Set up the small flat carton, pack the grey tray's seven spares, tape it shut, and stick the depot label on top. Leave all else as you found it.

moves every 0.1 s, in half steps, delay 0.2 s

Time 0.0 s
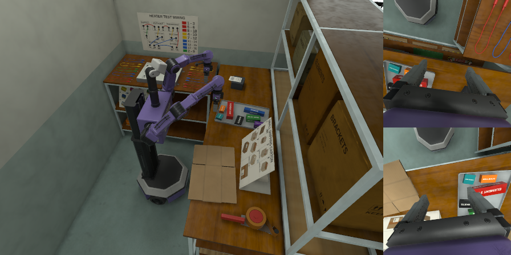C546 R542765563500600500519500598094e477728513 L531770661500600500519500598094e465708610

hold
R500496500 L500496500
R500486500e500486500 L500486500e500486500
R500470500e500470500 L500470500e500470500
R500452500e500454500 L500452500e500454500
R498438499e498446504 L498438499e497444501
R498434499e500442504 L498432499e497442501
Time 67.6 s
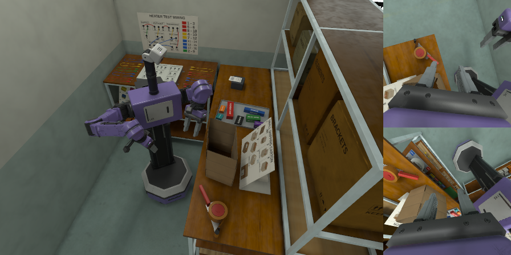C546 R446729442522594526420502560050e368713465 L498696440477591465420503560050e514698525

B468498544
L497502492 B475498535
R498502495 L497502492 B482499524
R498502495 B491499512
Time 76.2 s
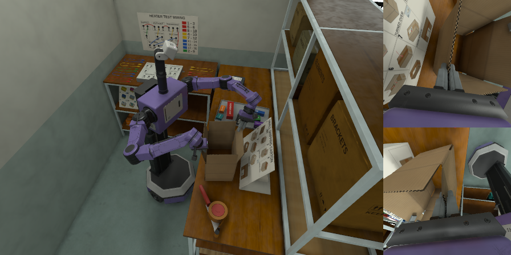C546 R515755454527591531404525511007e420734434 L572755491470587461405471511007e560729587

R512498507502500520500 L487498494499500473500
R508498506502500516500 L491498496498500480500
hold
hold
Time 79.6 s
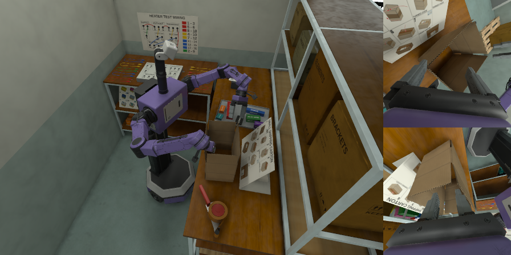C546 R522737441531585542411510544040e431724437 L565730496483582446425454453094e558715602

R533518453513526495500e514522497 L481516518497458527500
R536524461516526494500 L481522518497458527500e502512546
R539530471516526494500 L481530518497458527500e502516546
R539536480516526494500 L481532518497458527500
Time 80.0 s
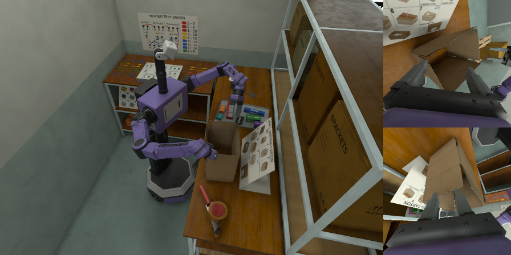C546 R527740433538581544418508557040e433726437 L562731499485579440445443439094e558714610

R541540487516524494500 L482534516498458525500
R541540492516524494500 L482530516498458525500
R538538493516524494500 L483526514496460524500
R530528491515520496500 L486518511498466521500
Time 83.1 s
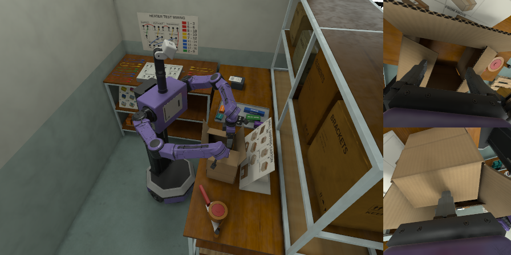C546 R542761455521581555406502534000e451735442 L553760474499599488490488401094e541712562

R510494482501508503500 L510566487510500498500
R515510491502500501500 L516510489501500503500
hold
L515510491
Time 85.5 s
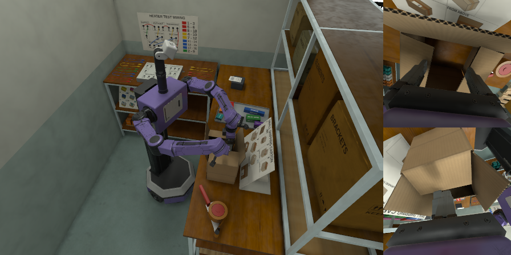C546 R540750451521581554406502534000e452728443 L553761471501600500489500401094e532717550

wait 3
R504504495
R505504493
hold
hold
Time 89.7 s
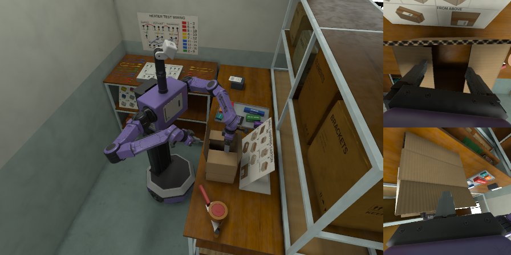C546 R507753471563570534452500588000e393737438 L554766472501600500466500406093e536717553

L502522501
R500500500 L502522501
L502522501
L502522501
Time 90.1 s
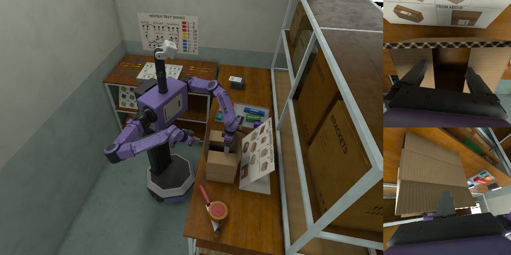C546 R507753471563570534452500588000e393737438 L554769472501600500466500406093e537718554

hold
hold
hold
hold
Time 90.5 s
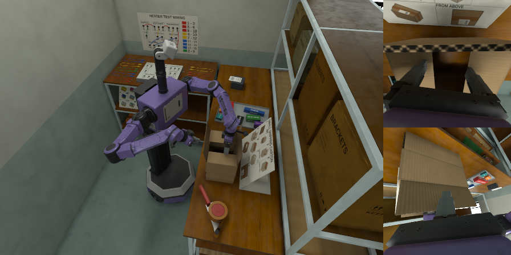C546 R507753471563570534452500588000e393737438 L554771472501600500466500406094e537718554

R524494506500506500500
R544490508500510500500
R562488507500510500500
R568488499
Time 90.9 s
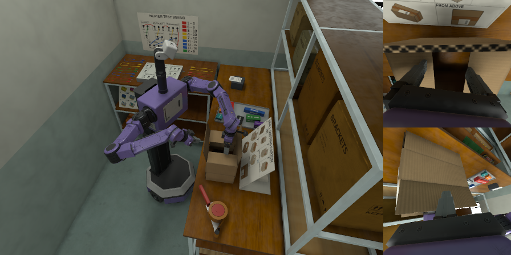C546 R508752471563570533453500588000e394736438 L554771472501600500466501406094e537718554

R563494495499504502500
R559498491
R557506490498502504500
R559514489498500504500
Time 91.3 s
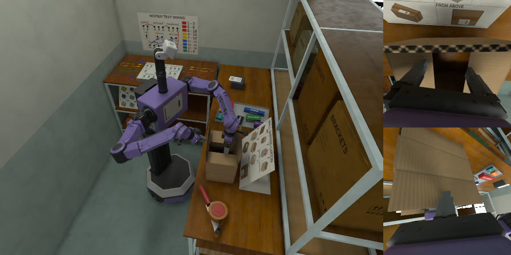C546 R518751471564570531456500590000e403733435 L554771472501600500466501406094e537718554

R562524488498500506500
R562534488498500506500e561502496
R557540490497502507500e558506497
R550544489497502507500
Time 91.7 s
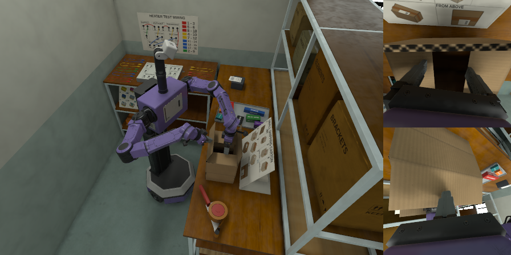C546 R527752470562572531456500590000e412731434 L554771472501600500466500406094e537718554

R541548492497502507500
R534550493497500507500
R527552494495500507500
R519552495
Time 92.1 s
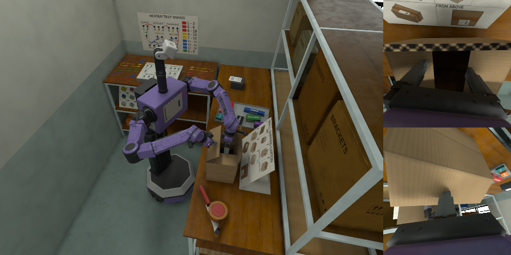C546 R534758469560574529457499590000e420732434 L554771472501600500466500406094e537718554

R513548495496500505500
R508540497
R506530496
R503520497499500502500
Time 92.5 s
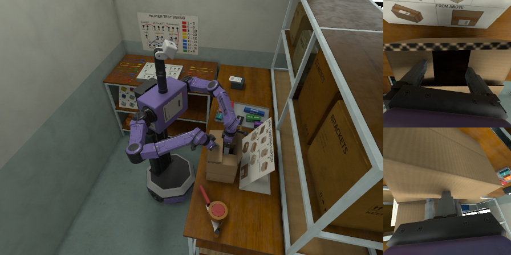C546 R537764469558576528457500590000e424733434 L554771472501600500466500406094e537718554

hold
L503508499
hold
hold
L503470499501484507500
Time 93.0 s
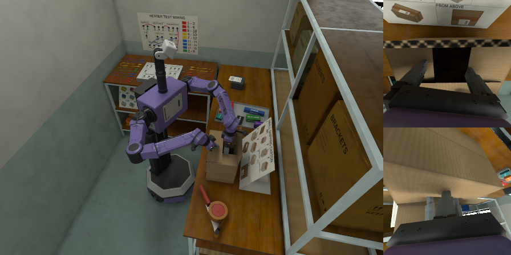C546 R537765469558576528457500590000e424733434 L554771472501600500466500406094e537718554

L501434498499470513500
L500410500497456516500
L501408503497450518500
L502418505498450519500
L501424507498450519500
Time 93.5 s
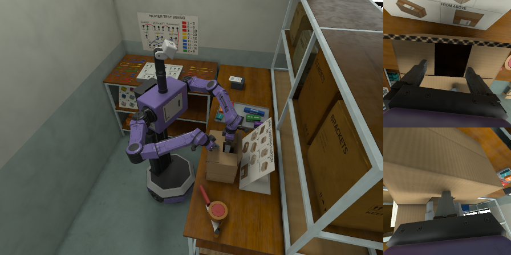C546 R537765469558576528457500590000e424733434 L553764472497600499477498403094e535716553

L501432507498450519500
L503434508497448518500
L505436509497448518500
L506442511497448518500e513482521
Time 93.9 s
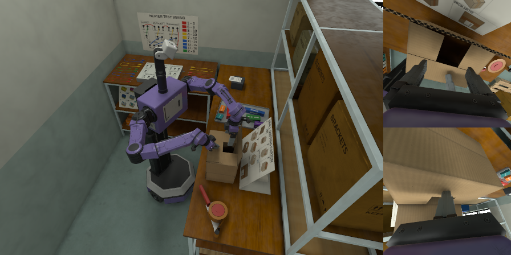C546 R537765469558576528457500590000e424733434 L553751473488599495504496400094e533713553

L511456514496450520500
L520472520498450521500
L525484522498450521500
L528490525498450519500
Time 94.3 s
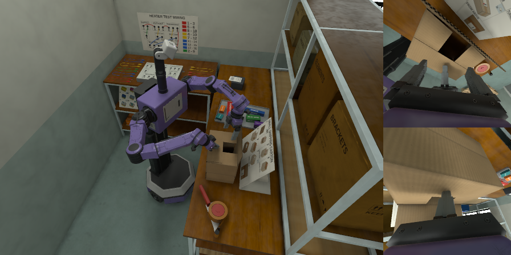C546 R537765469559576528457500590000e424733434 L553741475481598489532495405094e534710556

L528494525497450518500
L530496526497450518500
L531496524497450518500
L533496525497450518500
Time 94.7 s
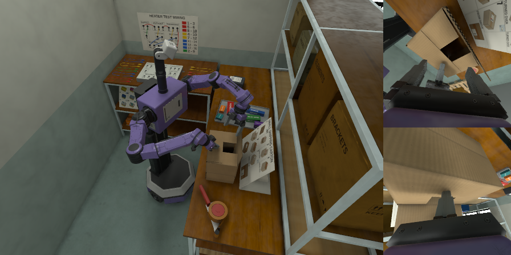C546 R537765469558576528457500590000e424733434 L557739479475595481557498418094e540707565

L531496524497448518500
L533496525496448520500
L531498524496450520500
L532502522496450520500
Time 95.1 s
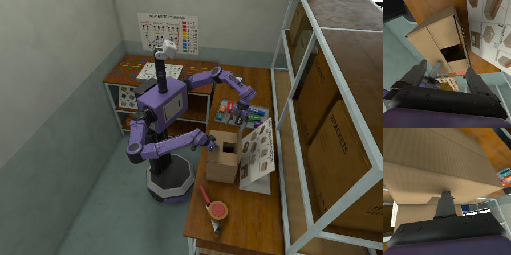C546 R537765469558576528457500590000e424733434 L561738484473592472577503436094e545704575

L524520515498450519500e519498556
L517540507498450519500
L511560500498450519500
L504566495497452518500
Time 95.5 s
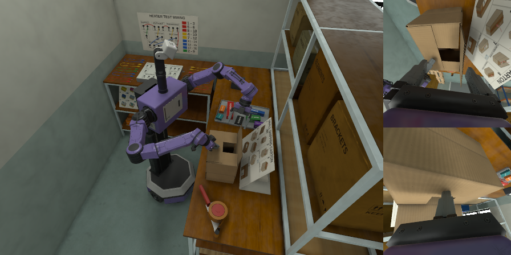C546 R537765469558576528457500590000e424733434 L565738488473588462591510459094e548702584

L488550497497464512500
L470528500
L457512503
L452510505
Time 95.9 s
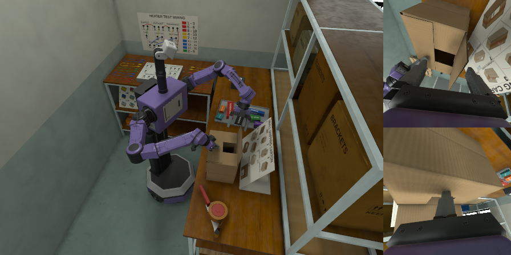C546 R537765469558576528457500590000e424733434 L566746488475585454597519483094e550703591

L452520505501500498500
L455532504501500494500
L457542503500500491500
L462550503498500488500
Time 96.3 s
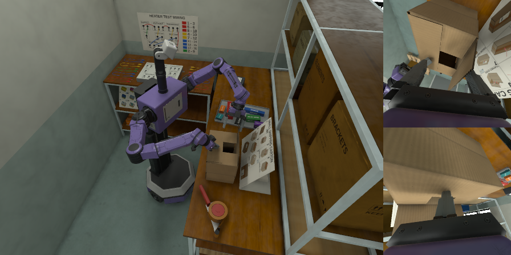C546 R537765469558576528457500590000e424733434 L559748489477585453597519487094e549700595

L469556502499502487500
L476562500499502487500e498498506
L481560498501502487500
L483556499500500489500
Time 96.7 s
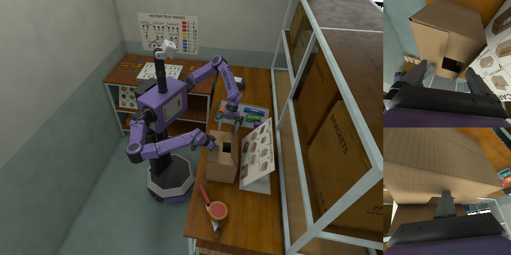C546 R536765469558576528457500590000e424733434 L552753490484586451598512487094e547697598

L486552498500500491500
L490548498501500492500
L494544498501500494500
L499538497502500494500
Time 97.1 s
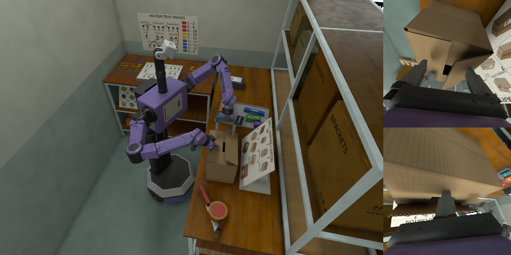C546 R537765469558576528457500590000e424733434 L549760490491586450599503487094e546696599

L502532496
L503528497
L503524497
hold
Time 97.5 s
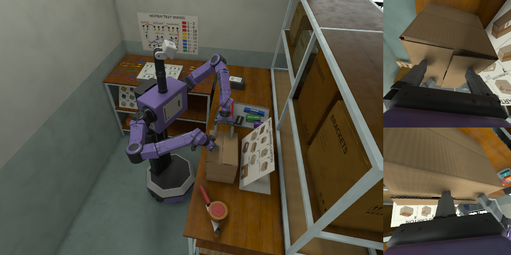C546 R537765469558576528457500590000e424733434 L548765491495586450599498487094e545695598

hold
hold
hold
R506506496501500503540
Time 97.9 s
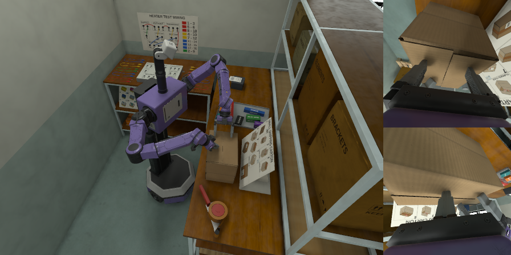C546 R536765469558576528457500590000e424733434 L548766491494586450599499487094e545695598

R506490496498498504540
R504470502496490505540
R502448501489482506520
R498442488483472508500e525476507
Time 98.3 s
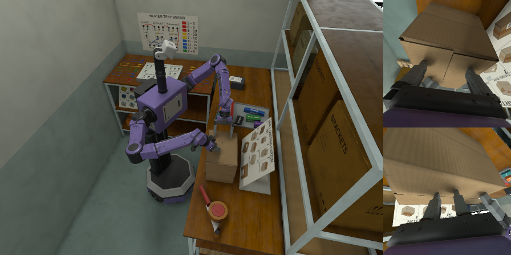C546 R536765468558577527457500590040e424733434 L547766491493587450599500486094e546695598

R493452475478464510500
R492468464476460511500
R489480454474456510500
R486490446473456512500
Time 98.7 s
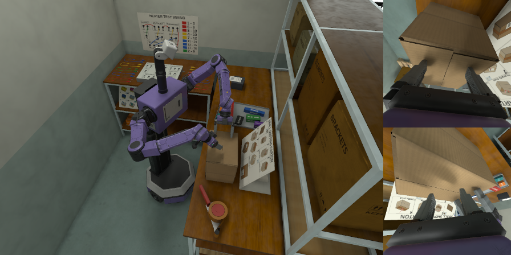C546 R536757467552581528446505584060e427730435 L548766491493586450599500486094e546695598

R485496439473456512500
R483502429473458512500
R482508425473458512500e520500504
R480516420473458512500
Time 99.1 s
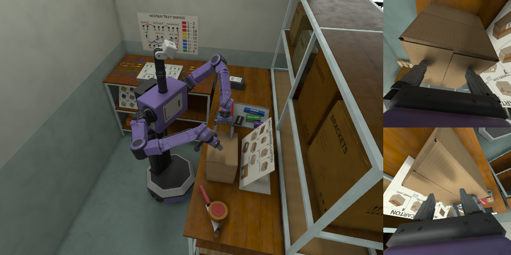C546 R534754460541587527428513568060e431727436 L548766491493586450599500486094e546695598

R480524415473458512500
R479534412473458512500
R480542411473458512500
R479554408473458512500
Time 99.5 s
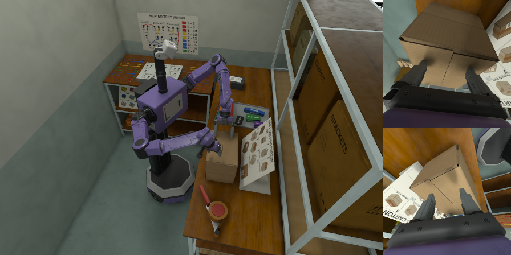C546 R530755449530593521414517548060e434727437 L548766491493586450599500486094e546695598

R480564406473456512500
R480578406473456512500e509538495
R480590406473458512500
R480600406472458510500
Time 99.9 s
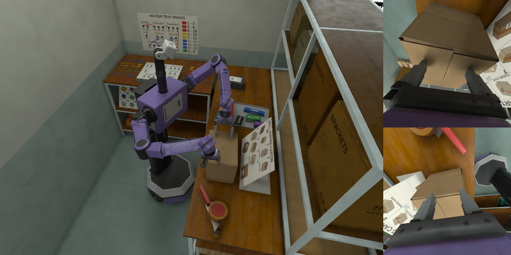C546 R527762435520597513404516524060e435729437 L548766491493586450599500486094e546695598

R480610406472458510500
R479616408472458510500
R480618411473458512500
R483612414473458512500e499548497
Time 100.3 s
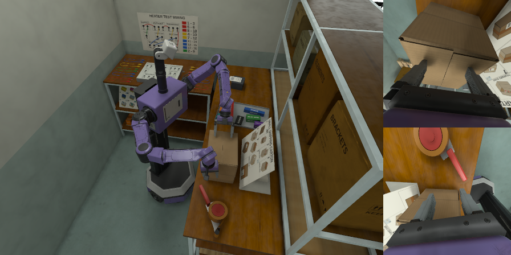C546 R523776421512599503401512499060e436736436 L548766491493586450599500486094e546695598

R485600419474458510500e500546500
R488576432477466508500e496538500
R492552448482474505500
R496528468
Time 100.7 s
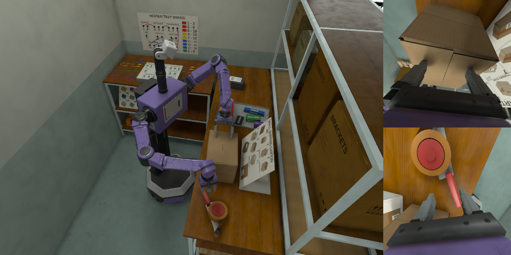C546 R520794408507599491403504475060e436743436 L548766491493586450599500486094e546695598

R501514483493492501500
hold
hold
R503504497
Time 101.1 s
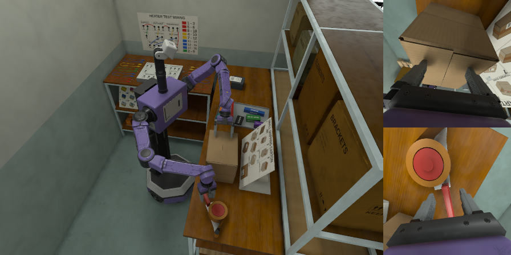C546 R519800402506599484407500464060e436746436 L548766491493586450599500486094e546695598

hold
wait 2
R504528502502500501500
R507554505
R507574505
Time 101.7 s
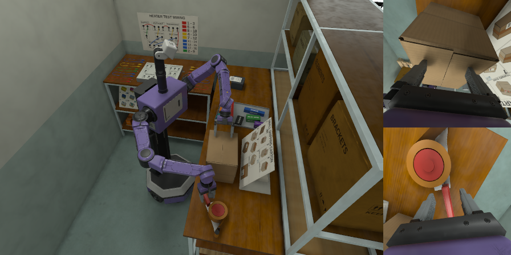C546 R519800401506598483407499464060e436746435 L548766491493586450599500486094e546695598

R507578503
R506572501
R503564499e503528503
R503544499
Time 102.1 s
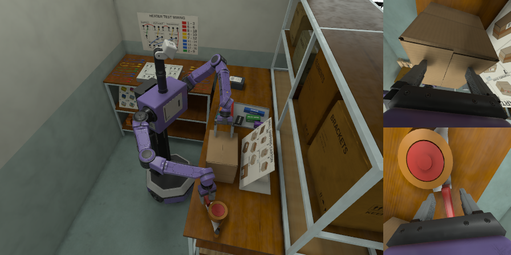C546 R519808402506599484407499464060e437749436 L548766491493586450599500486094e546695598

hold
hold
hold
hold
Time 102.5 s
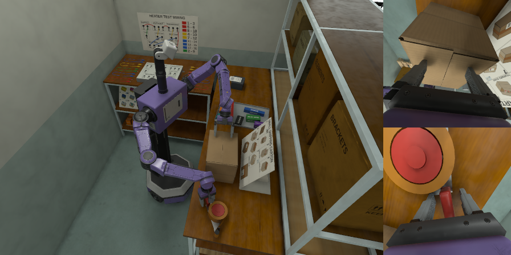C546 R519816403506599484407499464060e437752436 L548766491493586450599500486094e546695598

hold
R503504497500500500460
R503504497500500500460
R503504497500500500460
R503504497502500501474
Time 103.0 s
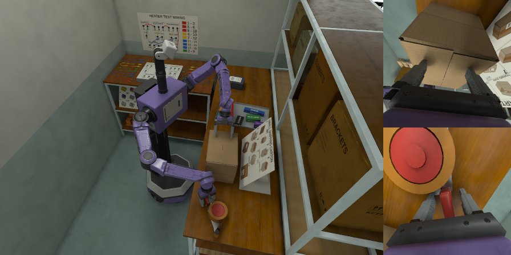C546 R519816403506598484407500464048e437752436 L548766491493586450599500486094e546695598

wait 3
R501504498
R501496498
R501482498
R503464499503504499500
R505444498506512496500
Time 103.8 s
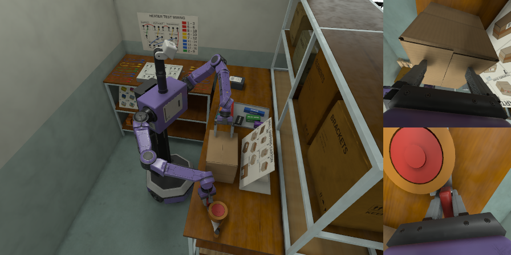C546 R519816403506599484407499463026e437752436 L548766491493586450599500486094e546695598

R508438497508522492500
R512438498515532491500
R514446497517540490500e506488502
R519452497518544488500e510488502
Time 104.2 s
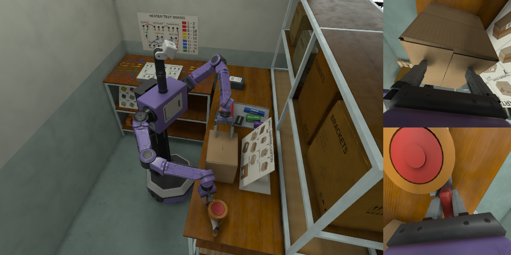C546 R519808403506599488405502470026e437749436 L548766491493586450599500486094e546695598

R523454497519546486500
R527456494520546485500
R529454493521546483500
R531454494520544480500
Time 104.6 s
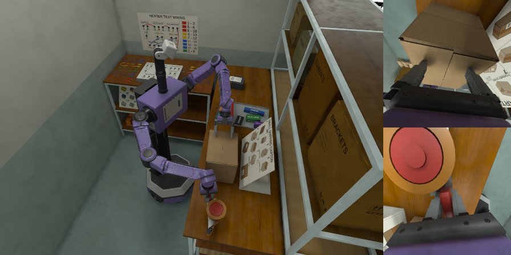C546 R522801403510599497401510494026e439747436 L548766491493586450599500486094e546695598

R533454495520544480500
R534454493520544478500
R534454491520544478500
R533454490520542478500
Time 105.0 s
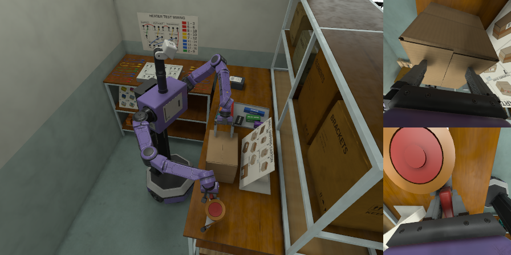C546 R526794402520598505404519520026e440744437 L548766491493586450599500486094e546695598

R533452490521542476500
R530452491523540477500e491500496
R528454490524540475500
R526454491524538475500
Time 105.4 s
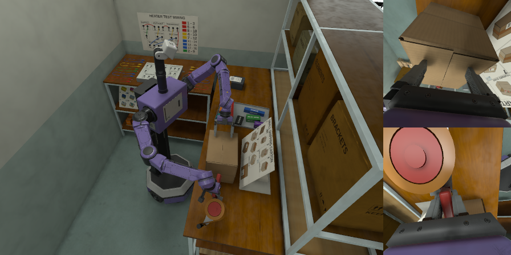C546 R531786402533594510414526544026e440742437 L548766491493586450599500486094e546695598

R526454491525538474500
R523454492526536474500
R521454492527536473500
R521454492529536473500
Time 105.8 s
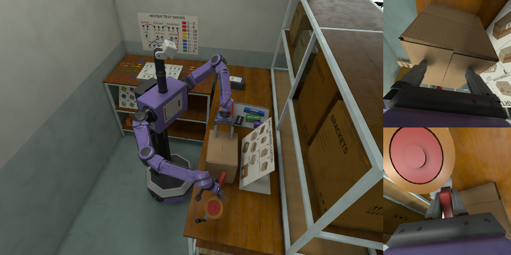C546 R535779401548586515429529564026e438743436 L548766491493586450599500486094e546695598

R517456492529536473500
R517456492531534474500
R512458492531532474500
R512458492531532474500
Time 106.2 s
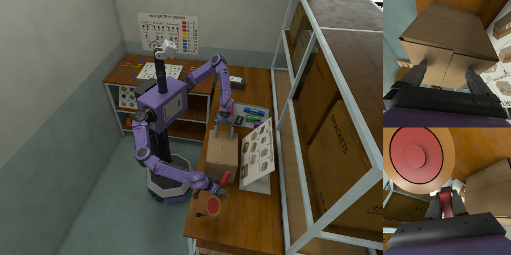C546 R537772400563576517447526581026e434743435 L548766491493586450599500486094e546695598

R509458493531532474500
R507458494533530475500
R507460494535530474500e462516497
R505460493535530474500
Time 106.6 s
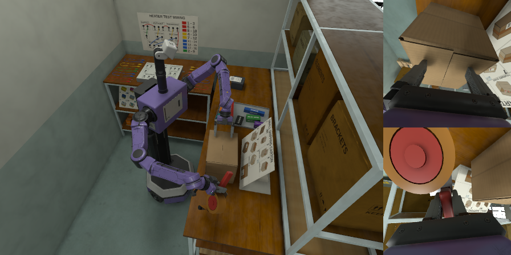C546 R539765399576563517466517592026e428744434 L548766491493586450599500486094e546695598

R505462493535530474500
R503462493536528477500
R501462492536528477500
R501464492538526477500
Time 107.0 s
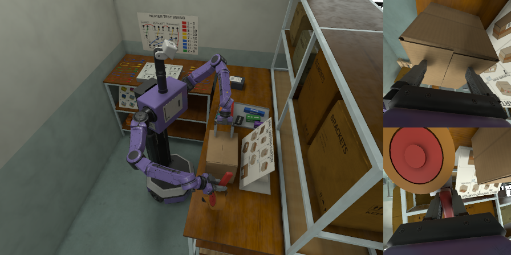C546 R539759399586548515482502598026e422746433 L548766491493586450599500486094e546695598

R501464492538528477500
R501464492540526478500
R503464493540526478500
R503466493542526479500
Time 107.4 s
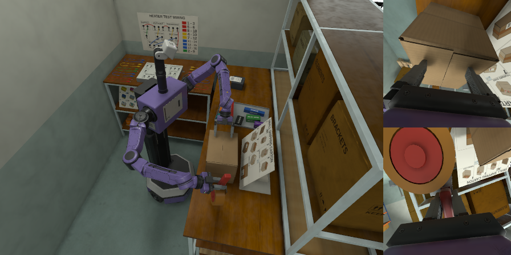C546 R539753398593534510496483598026e417747433 L548766491493586450599500486094e546695598

R506466492541526481500
R506466492541526481500
R506468492536524483500
R506476492530520487500e488500502
